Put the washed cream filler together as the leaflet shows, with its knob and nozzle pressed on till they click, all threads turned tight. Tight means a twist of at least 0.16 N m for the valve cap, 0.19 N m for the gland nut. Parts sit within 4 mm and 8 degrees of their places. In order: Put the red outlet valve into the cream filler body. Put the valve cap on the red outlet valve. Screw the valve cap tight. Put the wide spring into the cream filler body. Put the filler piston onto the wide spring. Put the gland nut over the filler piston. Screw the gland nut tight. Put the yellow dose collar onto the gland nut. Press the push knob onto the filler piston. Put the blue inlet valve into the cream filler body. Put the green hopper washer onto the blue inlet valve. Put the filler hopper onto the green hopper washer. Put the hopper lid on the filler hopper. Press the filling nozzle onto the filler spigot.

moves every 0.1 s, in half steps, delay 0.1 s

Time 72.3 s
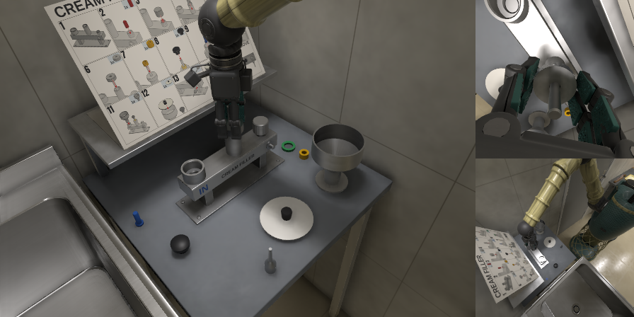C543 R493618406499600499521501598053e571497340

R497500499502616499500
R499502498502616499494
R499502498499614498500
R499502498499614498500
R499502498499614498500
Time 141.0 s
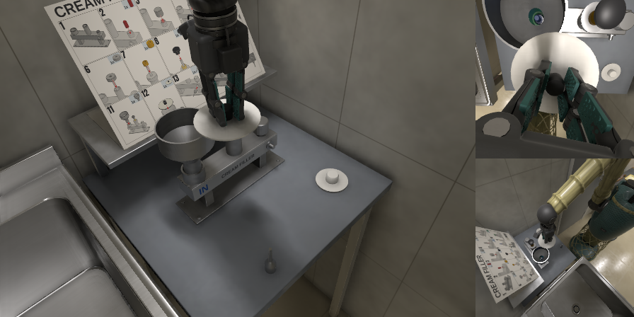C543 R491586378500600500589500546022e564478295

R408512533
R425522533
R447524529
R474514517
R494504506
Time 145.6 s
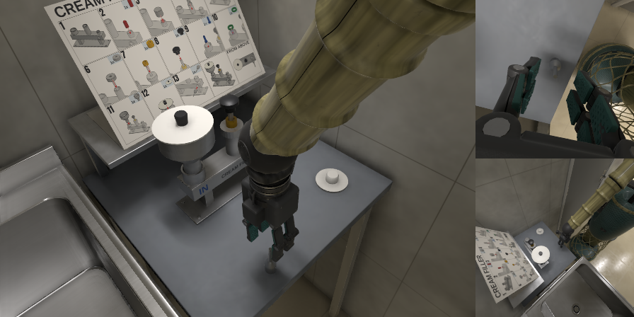C543 R511637343500600500569500427049e547483280

hold
hold
R498532501500500500497
R498564501
R498580501500500500495
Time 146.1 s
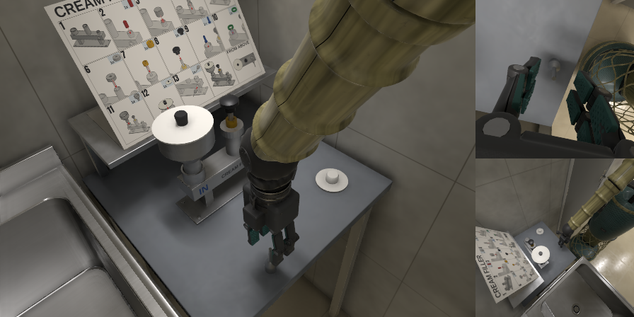C543 R512640342500600500568500426048e545484283

R498572501500500500494
R499556498
R500540500
R500522500
hold
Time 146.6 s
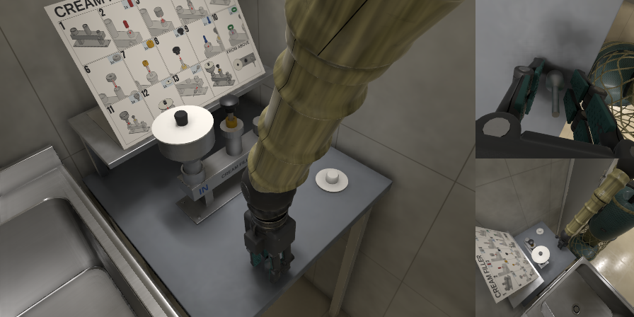C543 R511657343501600500568499426040e537492296

hold
R501498497501500502472
R500500500
hold
hold
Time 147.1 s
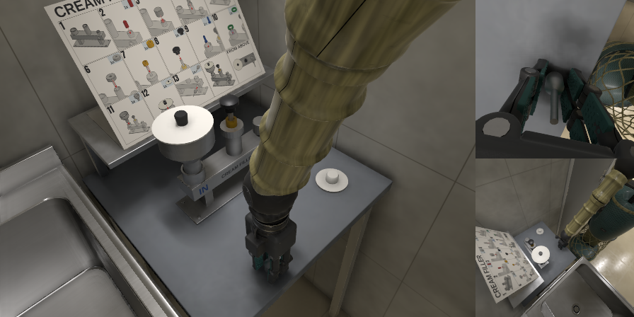C543 R511658343500600500568500426021e537492297

hold
hold
R505470513
R511444530
R518444557
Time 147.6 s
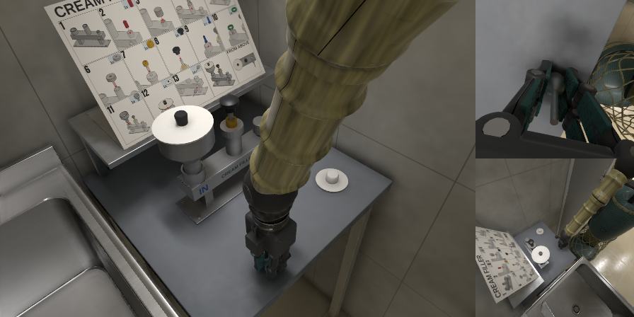C543 R512656344500600500568500426020e538491296

R525464582
R530480602
R532486603502500499500
R526488580513500502500
R515494554525502506500
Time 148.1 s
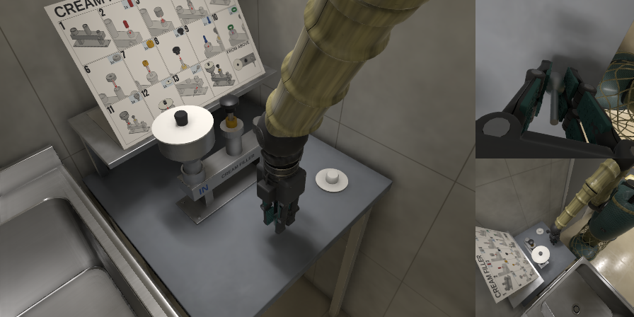C543 R518647365499600499568500426020e546489304

R508498535535502509500
R506498528539502509500
R506498523538504512500
R504496524539504514500
R505496526538504516500
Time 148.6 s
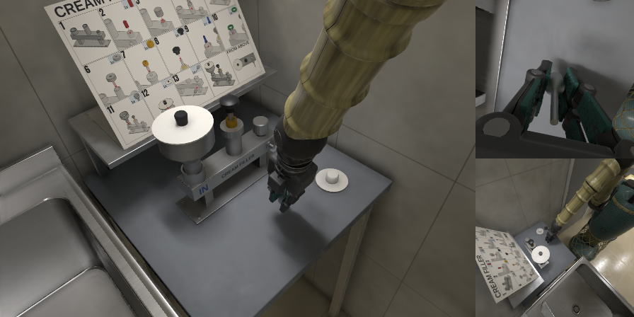C543 R521646376492596528565526429020e547488302

R505498526538504516500
R506498523534506520500
R506498523533504522500e542506564
R507496525532504525500e544514576
R506498528533502527500e541522581
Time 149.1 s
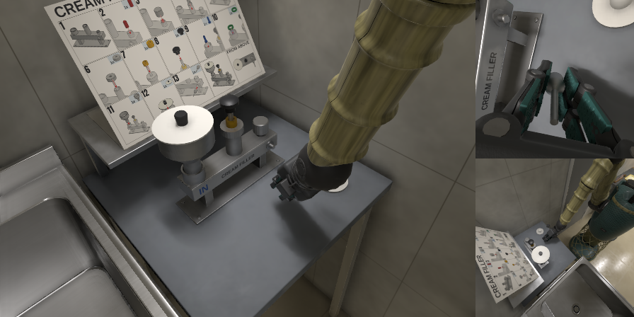C543 R523645384480579557555557440020e555487312

R506498528531500527500e545530592
R505498526529498528500e547538598
R507496525528496531500e547544598
R507498525526492531500e542552595
R506498523525490529500e540558594
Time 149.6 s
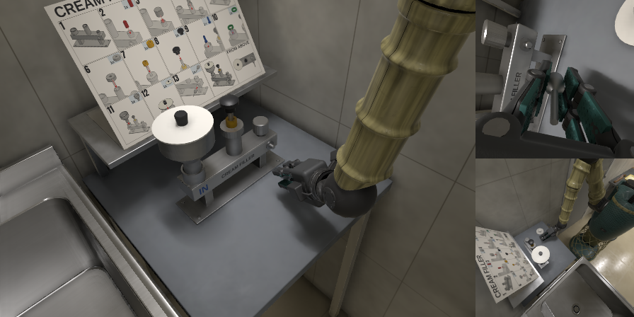C543 R525644391463554576538583459020e567495336

R506498523525488529500e538562589
R507498525525488529500
R507498525525486529500
R506498523525484529500
R505498521526482527500
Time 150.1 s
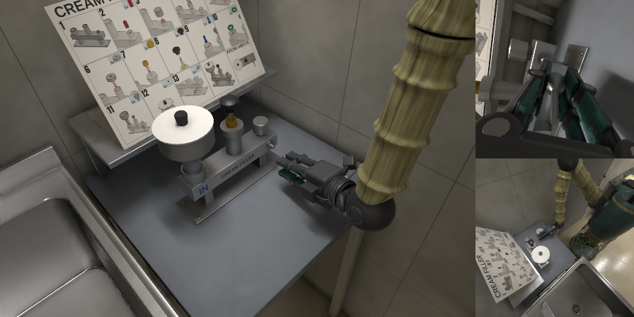C543 R527644398444524579517597482020e577511358

R507498519522484522500
R505500513517488517500e501544534
R502500506510494509500e496526518
hold
hold
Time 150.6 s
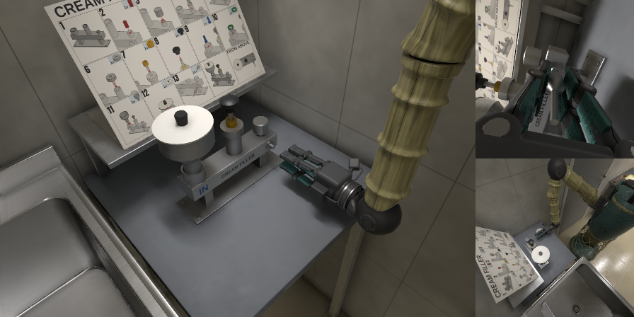C543 R528644402433500574500600500020e580524369

hold
R488498513
R476498528500498500500
R474500528
R480500522
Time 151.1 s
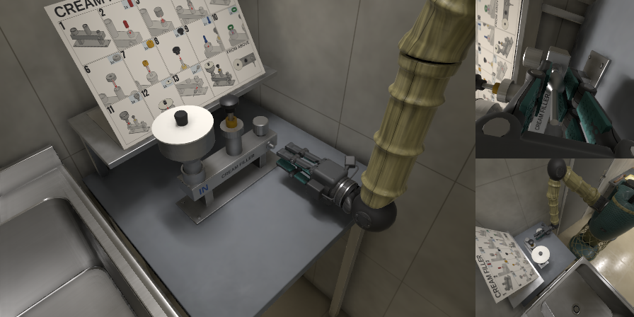C543 R525643405433500574500600500020e579525369

R484500516
R486498514
R487498511
R491498510
R494500506
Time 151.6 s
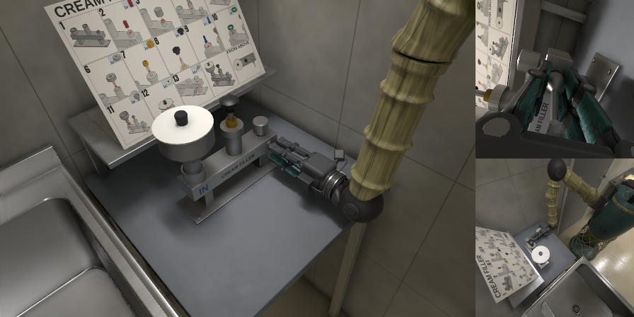C543 R521644410432500574500600500020e579525369

hold
hold
R493500509
R488500513e489502498
R484500516
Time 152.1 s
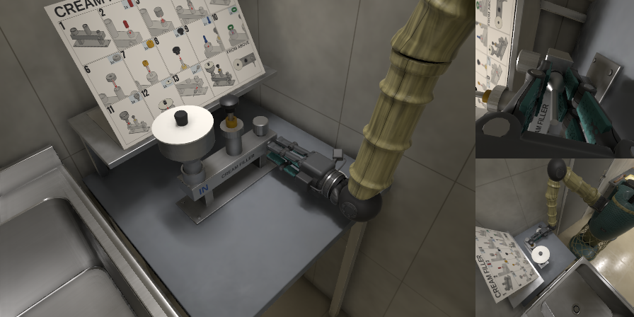C543 R520644411432500573500600500020e578525369

R483500519
R480500522
R479500524
R480500522
hold
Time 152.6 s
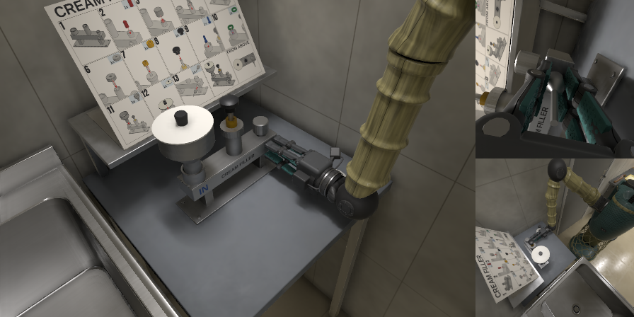C543 R519644412432500574500600500020e577525369

hold
R491498512
R499500503
R503500497
R504500494
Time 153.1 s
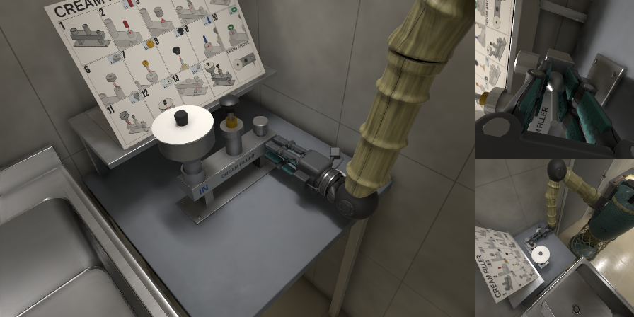C543 R519644412432500574500600500020e578525369

hold
hold
R499498498
hold
hold
hold
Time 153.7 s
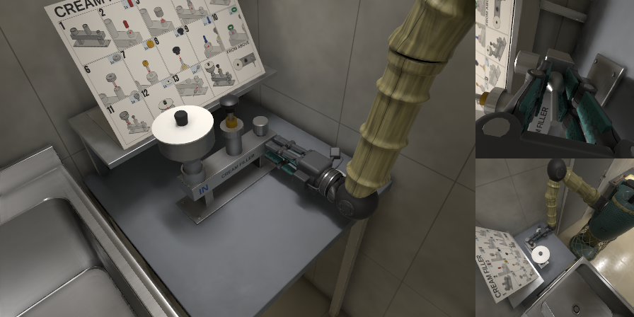C543 R519644412432500574500600500020e578525369

R499498498
hold
hold
hold
R500498500500500500526
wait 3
R506500494
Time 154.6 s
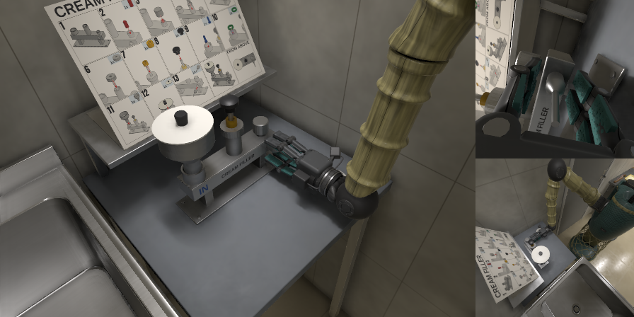C543 R519643412432500574500600500046e578525369

R524500472
R541500454
R548500445503500501500e513502506
R549500447e508504506
R543500453e508504506
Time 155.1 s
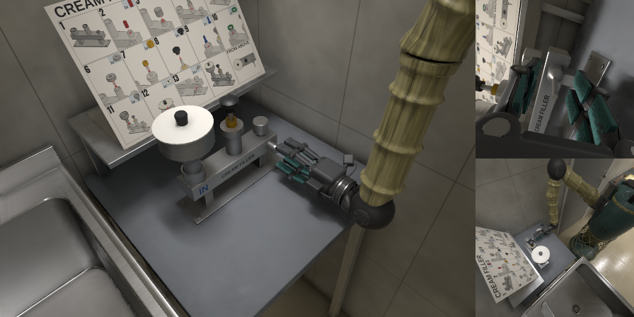C543 R527643404432500574500600500046e581525370

R534500463e508504506
R518500479
hold
hold
hold
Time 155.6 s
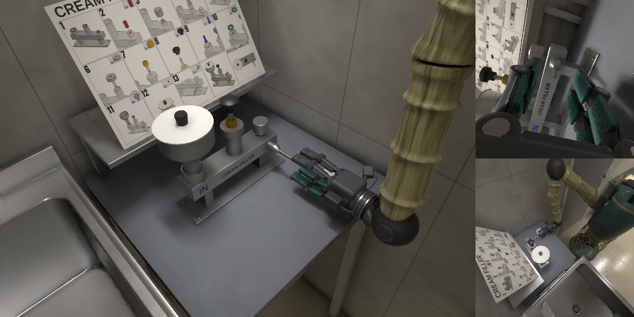C543 R534644396432499574500600501046e582525371

hold
hold
hold
hold
hold
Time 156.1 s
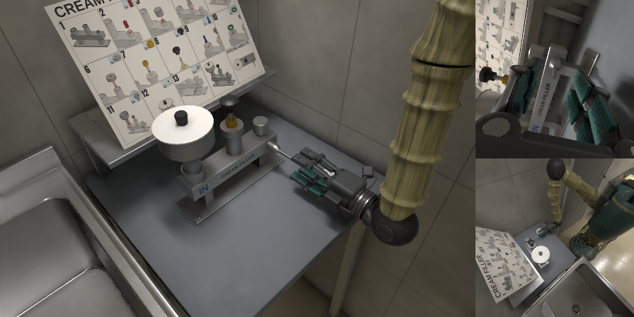C543 R534644396432499574500600501046e582526371

hold
hold
hold
hold
hold
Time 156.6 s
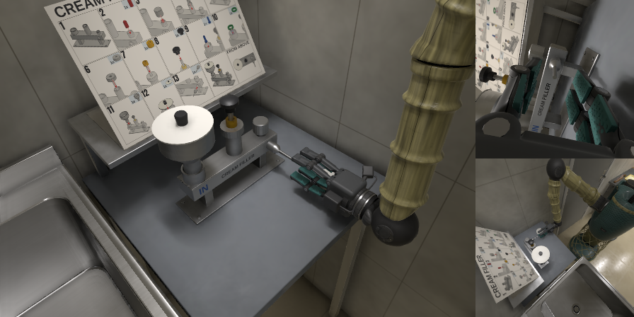C543 R534644396432499574500600501046e582526371

done
